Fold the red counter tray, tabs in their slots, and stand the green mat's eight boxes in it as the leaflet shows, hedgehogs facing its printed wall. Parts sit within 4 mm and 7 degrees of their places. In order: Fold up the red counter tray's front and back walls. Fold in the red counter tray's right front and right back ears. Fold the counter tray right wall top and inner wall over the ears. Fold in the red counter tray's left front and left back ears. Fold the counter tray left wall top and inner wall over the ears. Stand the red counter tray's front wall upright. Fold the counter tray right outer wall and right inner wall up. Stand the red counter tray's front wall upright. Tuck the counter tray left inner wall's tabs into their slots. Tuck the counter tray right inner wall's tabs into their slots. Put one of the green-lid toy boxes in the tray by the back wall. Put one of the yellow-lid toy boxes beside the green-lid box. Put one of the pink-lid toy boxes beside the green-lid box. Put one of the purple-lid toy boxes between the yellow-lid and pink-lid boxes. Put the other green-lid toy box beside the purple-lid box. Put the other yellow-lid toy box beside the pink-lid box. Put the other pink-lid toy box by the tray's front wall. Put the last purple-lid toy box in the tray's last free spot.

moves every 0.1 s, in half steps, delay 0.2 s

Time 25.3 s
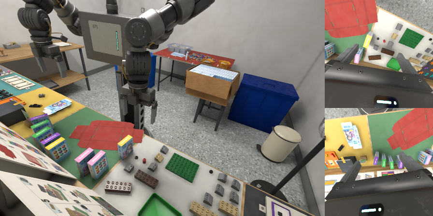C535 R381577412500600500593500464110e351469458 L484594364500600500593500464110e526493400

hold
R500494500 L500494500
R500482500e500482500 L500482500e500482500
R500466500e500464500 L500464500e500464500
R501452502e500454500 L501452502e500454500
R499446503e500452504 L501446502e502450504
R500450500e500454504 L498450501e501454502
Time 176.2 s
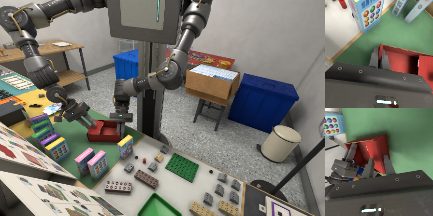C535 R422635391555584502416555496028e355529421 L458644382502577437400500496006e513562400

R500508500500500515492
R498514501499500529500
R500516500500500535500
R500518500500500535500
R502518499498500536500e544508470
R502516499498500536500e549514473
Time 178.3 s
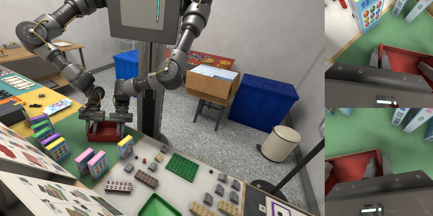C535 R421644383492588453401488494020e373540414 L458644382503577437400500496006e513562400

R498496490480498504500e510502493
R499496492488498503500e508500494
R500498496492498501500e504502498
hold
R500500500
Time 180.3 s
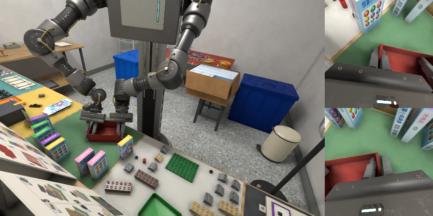C535 R420644380491574433402483495020e373546418 L458644382503577437400500495006e513562400

Re522512495
hold
hold
R497514497491500499497
hold
R496514495490502502497
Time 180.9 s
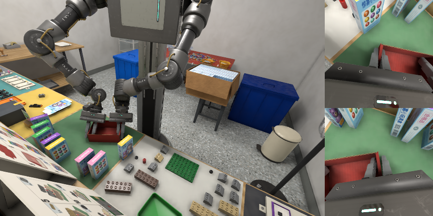C535 R420644380491574434402483495016e372547419 L458644382503577436400500495006e513562400

hold
R494514496491502504497
hold
R496514495490502502497
R497512497
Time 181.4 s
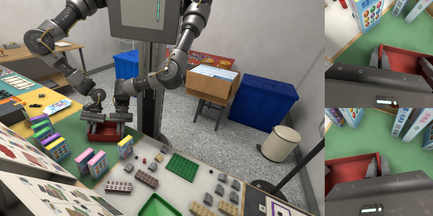C535 R420645380491574434401484494013e372547419 L458644382503577436400500495006e513562400

hold
R497512497491502504522
hold
R496514495e519514498
hold
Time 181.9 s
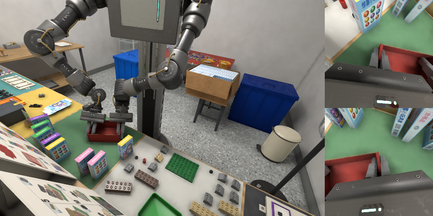C535 R420644380491574433401484495019e372547419 L458644382503577436400500495006e513562400

R497512497
R499510498494500502500
R499508498496500502500e506510504
R500506500498500501500e502510506
R500502500498502501500
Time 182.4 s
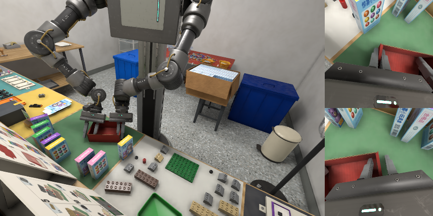C535 R420645380490574434402482495034e372548420 L458644382503577437400500495006e513563400

R502498499
R502494499497500499500
R502492499499500498500
R500490500500500500500
R500492500
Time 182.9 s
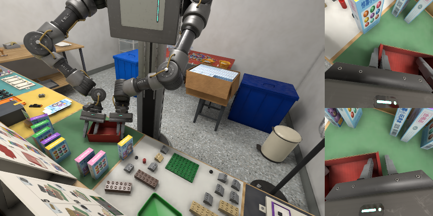C535 R420644380490575435402483496034e370549422 L458644382502577437400500496006e513563400

R500496500500500500500
hold
hold
R500500500500500500540 L500500500500500500530
R500500500500500500540
R500500500500500500540
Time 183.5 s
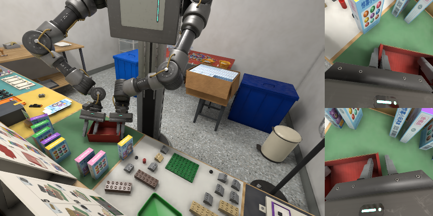C535 R420643380490575435402483496034e369549422 L458644382502577437400500496006e513563400

R500500500500500500540
R500500500500500500529
hold
hold
hold
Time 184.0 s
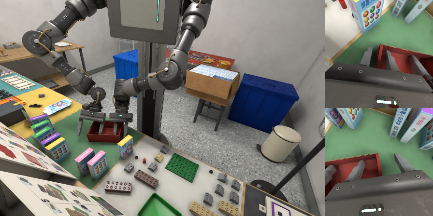C535 R420643380490575435402483496086e369549422 L458644382502577437400500496036e513563400

R500498500 L501498502
R501490506 L501490506
R502478510 L500478511
R503464516 L499464518
R503454518502500499500 L498454525
R502454514509502496500e461496530 L501452523502500499500e532548549
R498460510516502496500e454518556 L506456519503500501500e539552557
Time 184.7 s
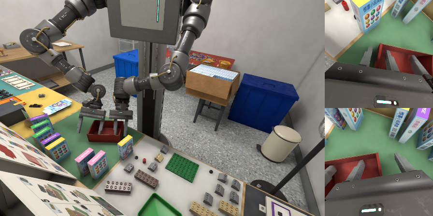C535 R420638382490575435402483496086e367547422 L458640384502577437400500496036e515565402

R496462506519502494500e464538568 L509458516503500501500e537550561
R493464503521500493500e486544558 L511460515502500499500e530544561
R487468501524500494500e506534530 L515464511504500498500e529536557
R485472500525502494500e517510493 L519468509504500500500e527530549
R489474500527504493500e517484464 L521468508504500500500e526524546
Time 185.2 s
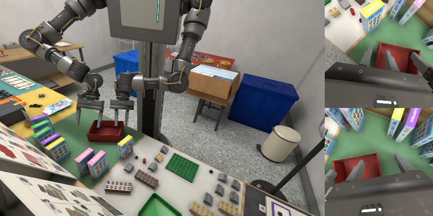C535 R420627384493584446401488495086e358552434 L459628389502579439400499496036e524578417

R490474498528502495500e512464451 L521468508504500500500e521522543
R480476500531496496500e497444451 L528466505504500500500e526520546
R448474496536480498500e467414462 L559456495e542524554
R414476493538462501500e447400477 L588450482
R395486488528446505500e444420502 L604450473
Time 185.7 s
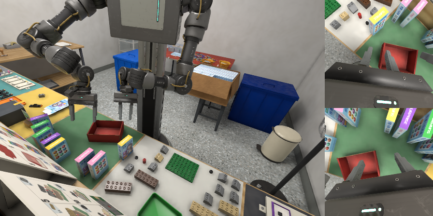C535 R416620384498594467400496493086e360547428 L465619391502582443400499496036e531585430

R383498486520436507500e450444519 L610452468
R380504488516432506500 L611452466497498499500
R384504488514436507500 L610454467
R398504489511444506500 L608454467
R417502489509452505500 L610454467497500499500
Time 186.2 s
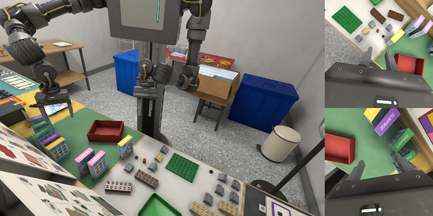C535 R389618382503600491416498446086e347528429 L491607384502583444400499496036e545590446

R442500492506466504500 L610452467
R465500495503480503500 L606454468496500500500
R482502499 L594458471
R491500499501496502500 L577464476
L553474482
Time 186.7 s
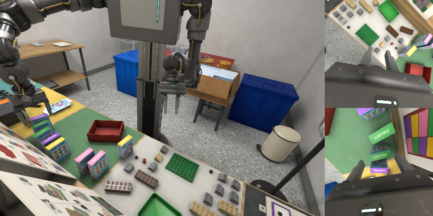C535 R369618379501600500441500419086e345523429 L519595376501582443400499496036e550591461

L534484488
L517492493497498499500
L507496497
L504498498
hold
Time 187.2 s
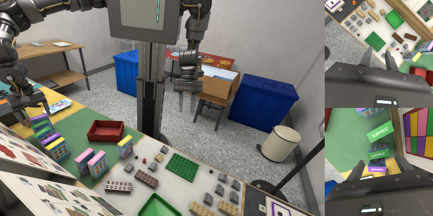C535 R368618379500600500443500418086e345523429 L532589372502581442400499496036e547591463

hold
hold
L500502500
Re496502502 L500508500e496508502
Re494506502 L500516500e496518502
R500498500e493510503 L500524500e496526500
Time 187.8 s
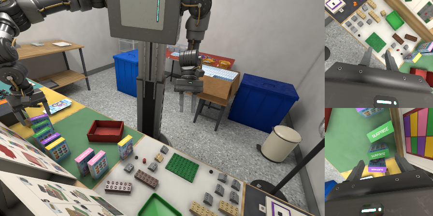C535 R368618379500600500443500418086e345523429 L533589372502581441400500496036e548591463

Re493512503 L500528500e498530501
R500498500500500500500e493516503 L500534500e500534500
R500498500e490516502 L500538500e500538500
Re492518501 L501540502e500542500
Re492520501 L501540502e499542498
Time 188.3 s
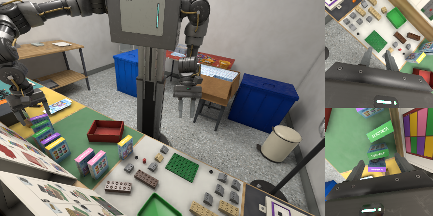C535 R368618379500600499443500418086e343526429 L533597372502581441400500496036e547598463

Re494520501 L500538500e499540498
Re496518500 L500536500e499538498
R500500500e496516500 L500534500e500534500
Re497514499 L500528500e500528500
R500500500e497510499 L500522500e500522500
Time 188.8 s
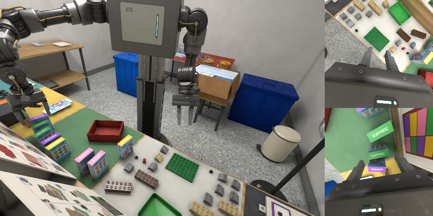C535 R368618379500600499443499418086e341531430 L533607372502581441400500496036e547608463

R500502500e500508500 L500514500e500514500
Le500508500
L500502500
hold
hold
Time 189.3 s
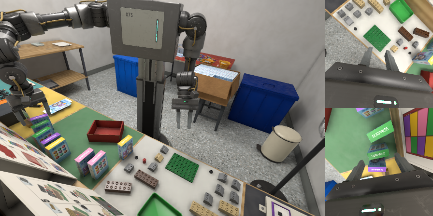C535 R368618379500600500443500418086e340534430 L533611372502581441400500496036e547614463

R502518499e503500497
R503534501e507500491
R500538500e507500491
R500532500e505496491
R502530499500498500500
R501528502
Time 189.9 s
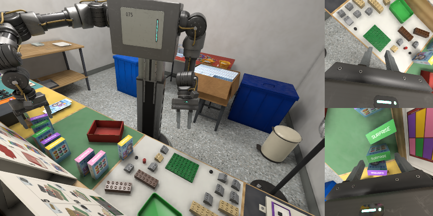C535 R368624379500600500443500418086e341534429 L533611372502581441400500496036e548613463

R500518500500500500500
hold
R500500500
hold
hold
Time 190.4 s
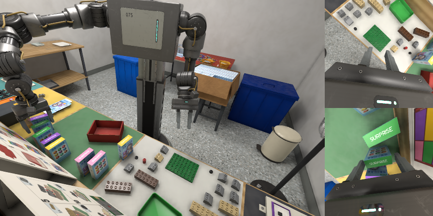C535 R368629379500600500443500418086e343535427 L533611372502581441400500496036e547614463

hold
R500500500500500500497
hold
R500500500500500500497
R500500500500500500497
R500500500500500500497
R500500500500500500497
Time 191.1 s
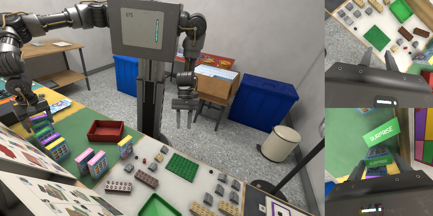C535 R368629379500600500443500418080e343535428 L533611372502581441400500496036e547614463

R500500500500500500497
R501500502500500500497
R501500502500500500497
R500500500500500500497
R500498500500500500497
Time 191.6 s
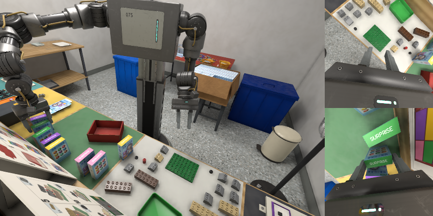C535 R368629380500600500443500418073e343535428 L533611372502581441400500496036e547614463

R500498500500500500497
R500500500500500500497
R500500500500500500497
hold
R500500500500500500497
R500490500
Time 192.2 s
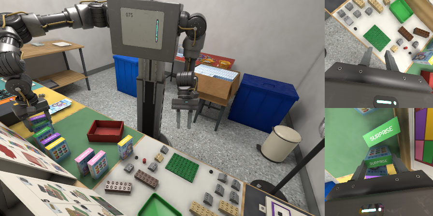C535 R368629380500600500443500418067e342535428 L533611372502581441400500496036e547614463

R500474500500500500497
R500454500e494468501
R500442500500500500497e492452501
R506426499500502500500e495434498
R515410500500504500500e499418494 Le498500501
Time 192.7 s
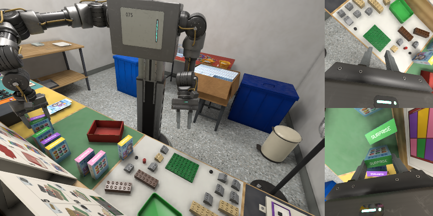C535 R368623379500600500443500418066e342532428 L533611372502581441400500496036e547614463

R542408502500512500500e515408483
R577430507502526499500e532418467
R605456506502536499500e546440454
R618482506501540502500
R625496508501540502500
